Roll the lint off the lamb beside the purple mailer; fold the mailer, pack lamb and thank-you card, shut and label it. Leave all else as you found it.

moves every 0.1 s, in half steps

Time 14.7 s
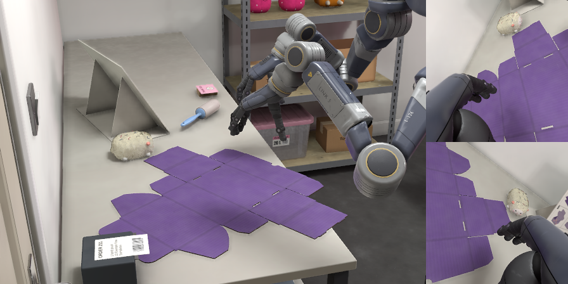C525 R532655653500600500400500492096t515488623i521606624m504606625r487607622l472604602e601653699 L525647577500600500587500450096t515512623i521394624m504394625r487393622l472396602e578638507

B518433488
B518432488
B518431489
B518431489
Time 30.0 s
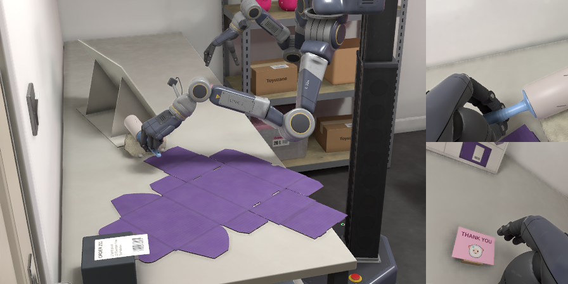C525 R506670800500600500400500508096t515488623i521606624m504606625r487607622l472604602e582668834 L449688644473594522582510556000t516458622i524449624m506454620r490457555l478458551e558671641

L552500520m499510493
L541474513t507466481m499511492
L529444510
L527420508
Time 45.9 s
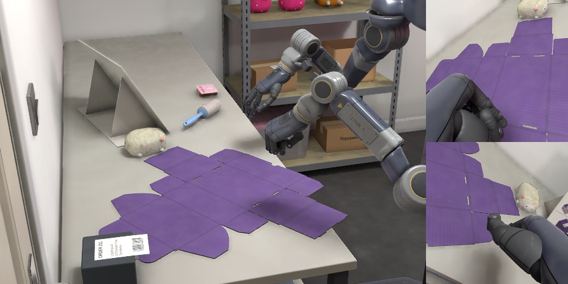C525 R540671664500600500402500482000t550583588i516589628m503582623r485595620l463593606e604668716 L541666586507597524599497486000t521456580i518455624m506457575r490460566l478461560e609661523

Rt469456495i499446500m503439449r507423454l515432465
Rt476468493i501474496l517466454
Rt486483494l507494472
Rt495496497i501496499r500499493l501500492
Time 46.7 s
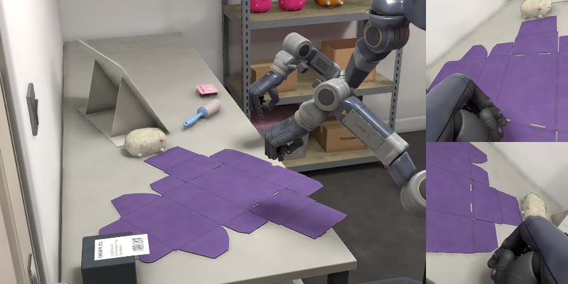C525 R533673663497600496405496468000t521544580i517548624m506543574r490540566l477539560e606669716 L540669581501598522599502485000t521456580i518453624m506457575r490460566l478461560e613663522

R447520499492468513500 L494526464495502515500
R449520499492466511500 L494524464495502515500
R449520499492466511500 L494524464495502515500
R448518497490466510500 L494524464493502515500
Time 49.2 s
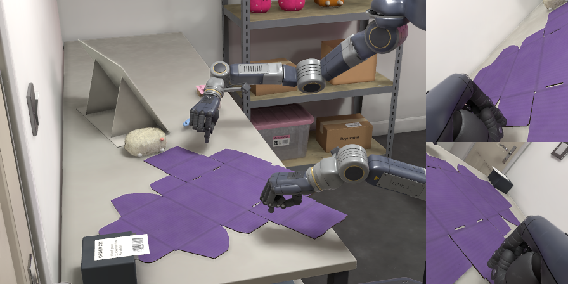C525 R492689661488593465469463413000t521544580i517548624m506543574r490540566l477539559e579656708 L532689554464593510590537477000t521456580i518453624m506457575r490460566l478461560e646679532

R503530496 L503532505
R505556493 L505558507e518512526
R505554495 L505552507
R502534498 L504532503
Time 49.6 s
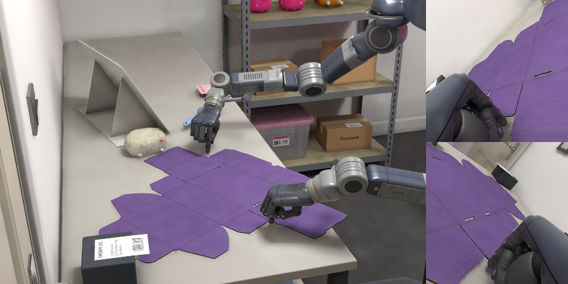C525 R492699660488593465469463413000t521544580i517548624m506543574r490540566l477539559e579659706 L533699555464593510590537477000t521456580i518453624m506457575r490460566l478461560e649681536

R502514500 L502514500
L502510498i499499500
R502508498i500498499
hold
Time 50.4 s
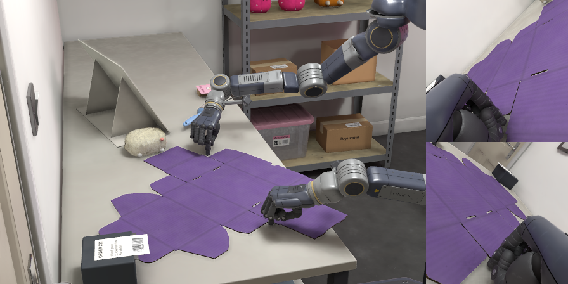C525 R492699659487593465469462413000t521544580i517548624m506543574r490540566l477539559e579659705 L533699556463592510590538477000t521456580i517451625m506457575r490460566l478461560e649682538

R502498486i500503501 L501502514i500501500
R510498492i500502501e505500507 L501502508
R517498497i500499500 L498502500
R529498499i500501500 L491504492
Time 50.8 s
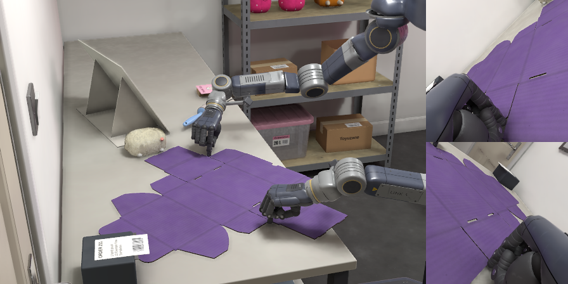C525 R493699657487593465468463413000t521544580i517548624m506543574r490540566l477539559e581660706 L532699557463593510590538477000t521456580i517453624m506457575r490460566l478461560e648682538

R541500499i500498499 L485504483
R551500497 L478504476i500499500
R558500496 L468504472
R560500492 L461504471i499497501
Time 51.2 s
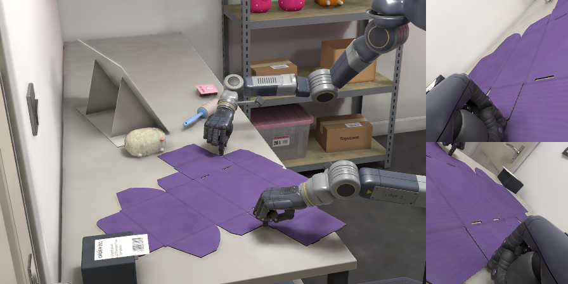C525 R502699657487593465469462413000t521544580i518545623m506543574r490540566l477539559e591666709 L528699554464593510590538477000t521456580i518455623m506457575r490460566l478461560e644679532

R561500489 L452504471i499495502
R558500484e551526501 L444504472
R553500479e543520498 L439504475
R543500477i500499500 L439504479
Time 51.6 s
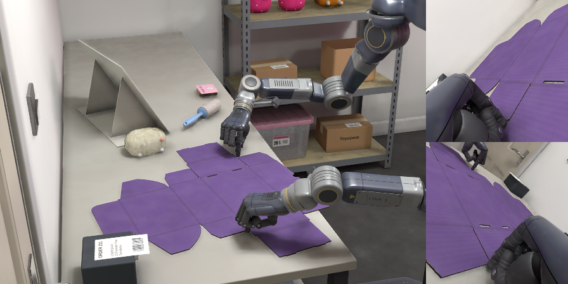C525 R516699654487593465468463413000t521544580i518545623m506543574r490540566l477539559e602673708 L516699547464593510590537476000t521456580i518454624m506457575r490460566l478461560e633673524

R535500476 L440504483i499496501
R529500477i500498499 L446504486
R522500480i500501500 L455504490
R515500484500500500500i500502500 L469504494i499494502
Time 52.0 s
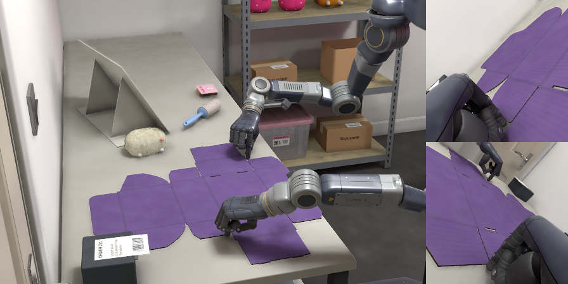C525 R522699649487593465469463413000t521544580i518543623m506543574r490540566l477539559e608676706 L505699544464593510590538477000t521456580i517454624m506457575r490460566l478461560e622667521

R510500492i499504501 L480502496i498493502
R510494502 L487498496
R511486508i499503501 L490490490i499494502
R508470510i500501501 L492470490i500501500e488482486
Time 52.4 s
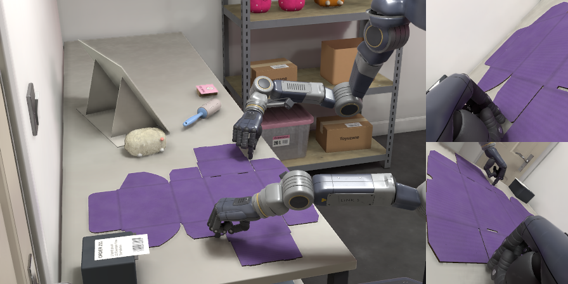C525 R524698648487593465469463413000t521544580i518546623m506543574r490540566l477539559e609677705 L501699543464593510590537477000t521456580i516448625m506457575r490460566l478461560e619665521

R508458510i500501501 L497456493i500502500e489478482
R505470507i500501501 L501466496i501504499
Li501504499
hold
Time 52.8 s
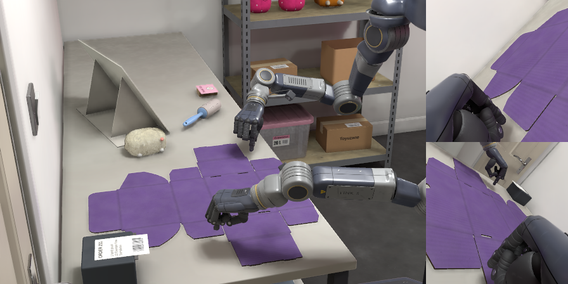C525 R525692650487593465469463413000t521544580i517548625m506543574r490540566l477539559e609676707 L500693541464593510590537477000t521456580i517450625m506457575r490460566l478461560e618662518

R502500500
R498498500500502500500
R476498496500516500500 L500498500500494500500
R453498490500530500500 L498498500500486500500
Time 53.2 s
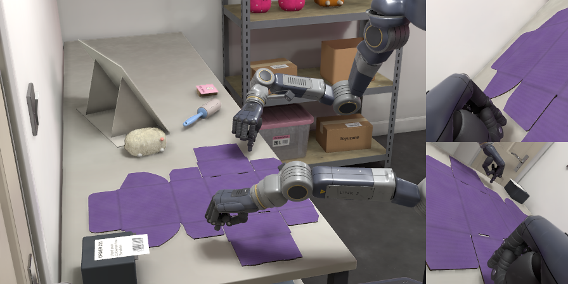C525 R524692650487593465467463413000t521544580i517548625m506543574r490540566l477539559e608676707 L499693541464593510590537477000t521456580i518452625m506457575r490460566l478461560e618662518

R443498488502534500500e480496496 L496498501500484498500
R441496487502536500500e478494498 L496498501498484498500
R441496487500536500500 L498496500498484500500
R441496487500536500500 L498496500500484500500
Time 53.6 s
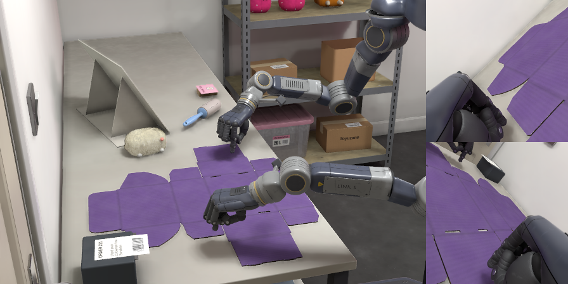C525 R509692647478593471443464427000t521544580i517548625m506543574r490540566l477539559e604675706 L498692541464593504593536489000t521456580i518452625m506457575r490460566l478461560e617665521

R441498487502538500500 L498496500500484498500
R441498487502538500500 L496498499500484498500
R441498489502536500500 L496498499500484500500
R439496487502536500500 L498496500500484500500
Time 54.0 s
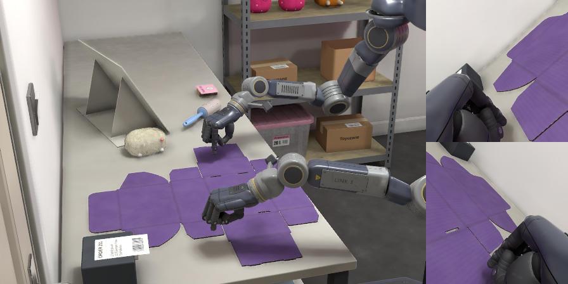C525 R497692645473594478426465442000t521544580i517548625m506543574r490540566l477539559e597674702 L497692541465594501594535500000t521456580i518452625m506457575r490460566l478461560e616667524

R439496487500536500500 L498496500498484500500
R441496487500538500500 L496498499498484498500
R441496487502538500500 L496498499500484498500
R443500488502536502500 L498500498500484500500
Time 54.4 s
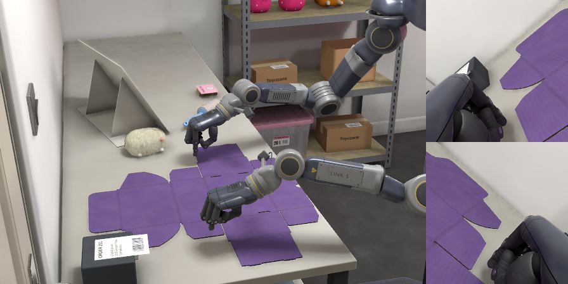C525 R482691642469594488412466468000t521544580i517548625m506543574r490540566l477539559e587672695 L496692540466594496593534513000t521456580i518452625m506457575r490460566l478461560e613668528

R455516488502528502500 L500518502500488500500
R473534489502518500500 L499534504500492500500
R489536492 L499536508e496504509
R499528492500504502500 L500526512
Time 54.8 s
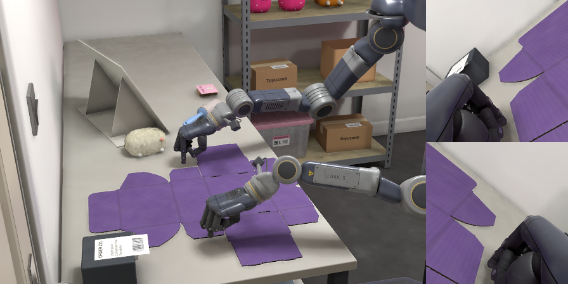C525 R475696640467594493408466480000t521544580i517548625m506543574r490540566l477539559e583671688 L495697540466594494592534519000t521456580i518452625m506457575r490460566l478461560e613670531

R504514487 L499512516
R507504483 L499504518
R504500489 L500502512
R503500494498498500500 L501502506502500500500
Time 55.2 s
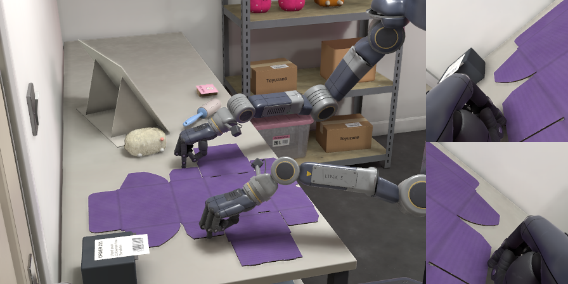C525 R475699637466594494408465482000t521544580i517548625m506543574r490540566l477539559e583672686 L495699543466594493592535519000t521456580i517452625m506457575r490460566l478461560e612670532

R503500496485498495500e496496511 L501502504516500503500i500501500
R502498500471498493500 L502502500530500505500
R502496500465500494500 L502498500535502506500
R502492500463500493500 L502496500537502507500
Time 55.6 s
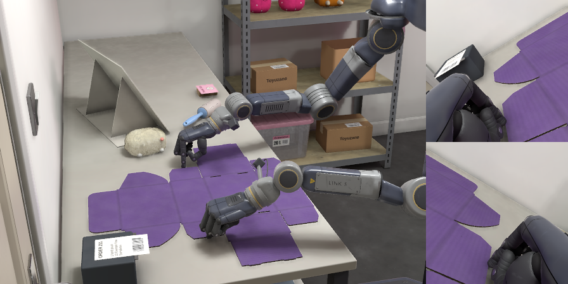C525 R475699638469593480407466486000t521544580i517549625m506543574r490540566l477539559e584672689 L495699543464593506591534524000t521456580i517452625m506457575r490460566l478461560e615671531

R502490498463498493500 L502492502537500509500
R503488496465498494500i500498499 L503488505535500508500
R505484493478498496500 L503482509521502506500i500502499
R506478487 L500476514e495490493
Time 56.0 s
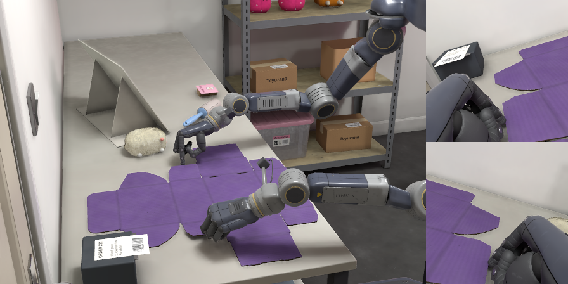C525 R475696638474586457405468495000t521544580i517550625m506543574r490540566l477539559e585672691 L495697542459586529589531533000t521456580i517450625m506457575r490460566l478461560e617672530

R508472479506498501500i501496499 L498470522494502499500e487488496
R509468471514498502500 L497466530486502498500i500501500
R510468465520498504500i501495499 L495466538480502496500i500501500
R509470459526498503500 L494468544477502494500
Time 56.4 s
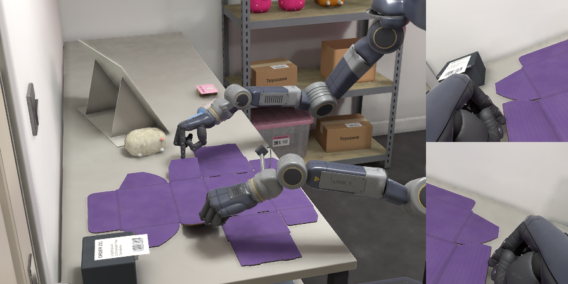C525 R476689635471589465406467492000t521544580i517550625m506543574r490540566l477539559e583670690 L494690545460589521589533530000t521456580i517450625m506457575r490460566l478461560e614670529

R511474449528498503500i501495498 L490472553475502493500i501505498
R514478444526498503500i501494498 L487478559475502493500i501506498
R515488440520498502500e474484475 L488486565479504494500i501506498
R515498440514498501500i501496499e478488476 L489498563487502494500
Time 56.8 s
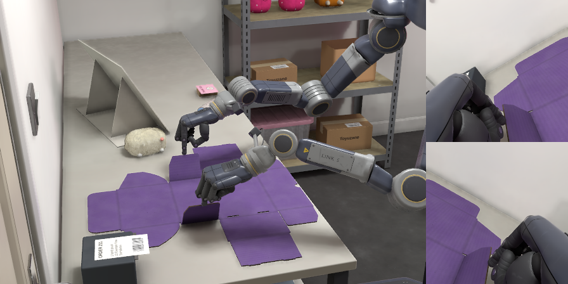C525 R477682627468593480407465486000t521544580i517550625m506543574r490540566l477539559e577667685 L493683553462592506590535524000t521456580i517451625m506457575r490460566l478461560e606666532

R513508450496498497500i501494498 L490510555507502497500i501506498
R511516459479498492500 L494520544524502500500i501506498
R511528461470500488500i501494498 L495532540532500502500
R511538459465500490500i501494498 L495542540534500504500i501506498e513518517
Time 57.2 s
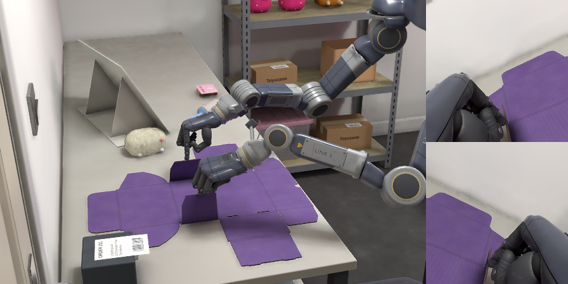C525 R479682615470591470407466489000t521544580i517548625m506543574r490540566l477539559e577668681 L490683566461591516590534527000t521456580i517453624m506457575r490460566l478461560e604667536

R511544463467500490500 L495544538533500506500
R511532463469500494500 L496532536531500506500
R512532470480500496500i500498499 L498532532520500504500
R510534475490500498500 L499532526509500504500
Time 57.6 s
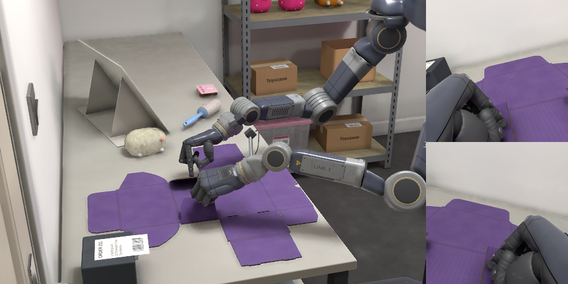C525 R481691606475584451405469496000t521544580i518544623m506543574r490540566l477539559e581672679 L488692574458584535589530534000t521456580i518456623m506457575r490460566l478461560e607671540

R507534481i500499500 L498534520i500501500
R504528491i499502501 L498528512
R501494506i499503501 L503492496
R496456524502500500500i500501500 L508460479498500498500
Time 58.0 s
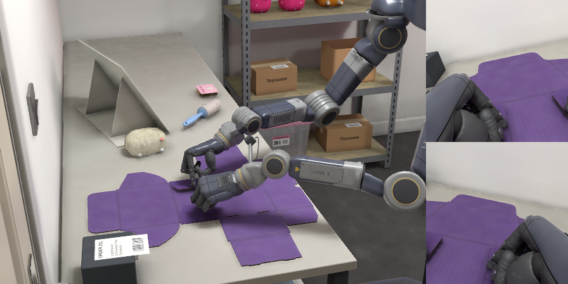C525 R482695604475583450405470497000t521544580i518545624m506543574r490540566l477539559e583673677 L488696576457583536589530535000t521457580i518456623m506457575r490460566l478461560e608672542

R493438539508500501500i500501500 L509440463492500499500
R491438549516500503500e479480529 L513438451484500497500i500499500e493478462
R489446559522500504500e478476533 L515446440478500496500
R489460561524500504500 L513460437477500494500i500498501
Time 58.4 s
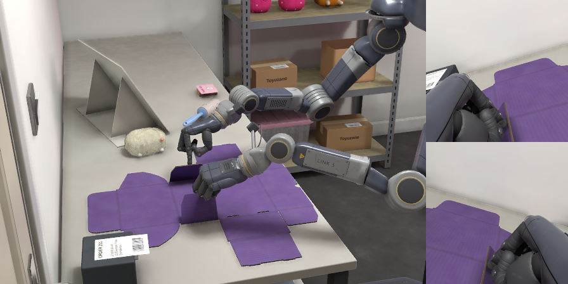C525 R480683615473587459405468494000t521544580i518545623m506543574r490540566l477539559e579669683 L490683565459587527589532532000t521457580i518456623m506457575r490460566l478461560e607669535

R495478540516498503500 L509478461485500495500
R500492514 L504492487
Li499498501
L502498500i499498501
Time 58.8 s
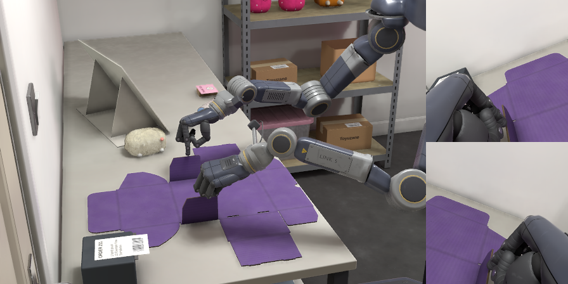C525 R479680620473590465406468491000t521544580i518545623m506543574r490540566l477539559e578668685 L491681560461590521590532529000t521456580i518454624m506457575r490460566l478461560e607667532

hold
hold
hold
hold
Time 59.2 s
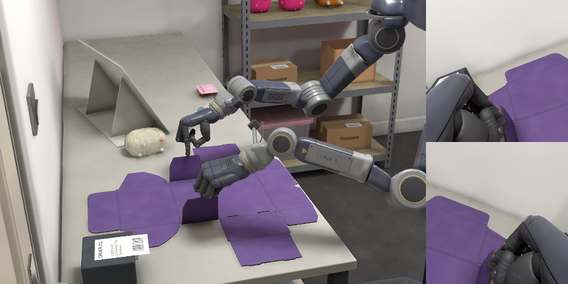C525 R479680620473590465406468491000t521544580i518545623m506543574r490540566l477539559e578668685 L491681560461590521590532530000t521456580i517452624m506457575r490460566l478461560e607667532

hold
R512496512501486504500 L516498493495516503500
R522496526504470509500 L531496485493530507500
R525496531506466511500 L536494482490534508500
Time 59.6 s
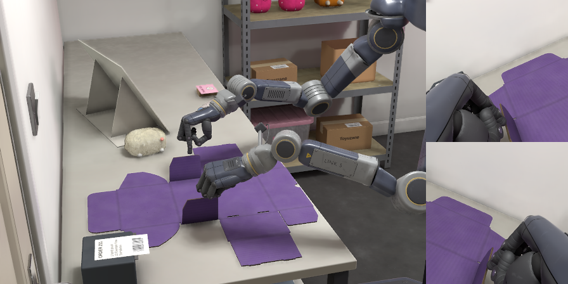C525 R480680622473589464407466484000t521544580i518545623m506543574r490540566l477539559e580668689 L493681559461589522591534521000t521456580i517452624m506457575r490460566l478461560e611667529

R525494529506464511500 L535494484490536508500
R525496529506464509500 L534494482491536506500
R523496531506464509500 L534496482491536506500
R525496529504464511500 L533496484491536506500
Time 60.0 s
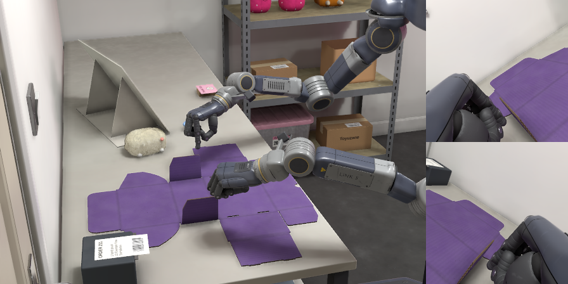C525 R485679628476589462418460458000t521544580i518545623m506543574r490540566l477539559e583667698 L501680555463589526591540494000t521456580i517452624m506457575r490460566l478461560e618665521

R529496530504466511500 L537498484491534506500
R543502532507474507500e520502526 L553502489491526504500e534500482
R559510535509482506500 L570510492491518503500e550512491
R578518538509490504500 L588518497490510500500e568526504
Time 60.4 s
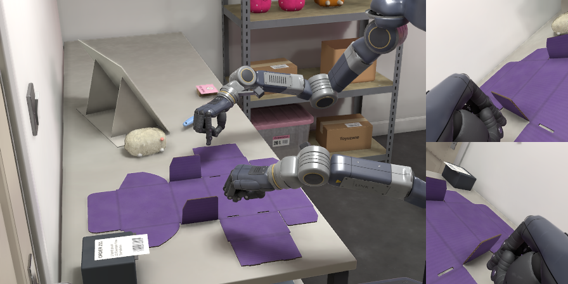C525 R495680636479590462434458438000t521544580i518545623m506543574r490540566l477539559e589669704 L513681552465590527585542470000t521456580i517452624m506457575r490460566l478461560e627665517

R591524539512496502500 L599524502488504498500e580536518
R595526539512500502500 L603526502489500496500e586538530
R595526539512500500500 L603528502491500496500e588536540
R595528539510500500500 L602528500491500496500
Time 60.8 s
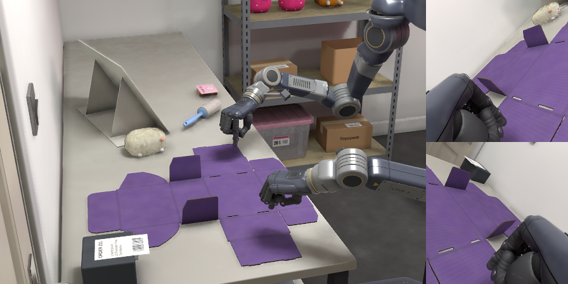C525 R515686645477592469435462434000t521544580i518545623m506543574r490540566l477539559e609678703 L535686552466592520585539466000t521456580i517452624m506457575r490460566l478461560e647674524

R593532539510500500500 L597530501489500496500
R576540530510500500500 L581540502491500496500
R553548520508498499500 L556548504494500497500e559502531
R528546505 L527544507496502497500e539484489
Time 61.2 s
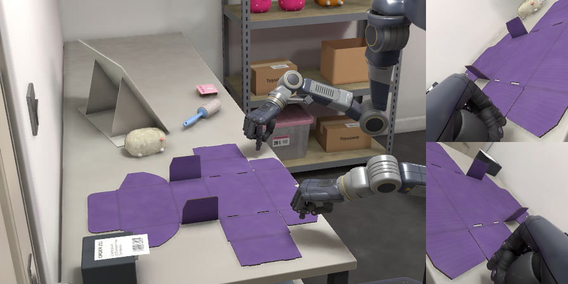C525 R531694652476594474436465432000t521544580i518545623m506543574r490540566l477539559e628686685 L552695552467593514586536464000t521456580i517452624m506457575r490460566l478461560e664679536

R510534492502500498500 L508536510e517482475
R505520485 L500520514500500498500e504488478
R505506483 L499506518e499492486
R506500491 L499502516i500501500e497498493
